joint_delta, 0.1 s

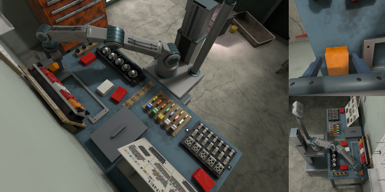R joints 28 56 -32 47 32 77 -49, 603 -443 33, 13 -1 -99, 6 100 0, 78. Torso joints 368. Base. Camera 713 377 873, -36 -30 -88, -71 70 5

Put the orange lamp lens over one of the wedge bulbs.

R498501501509500490499500 B500500500
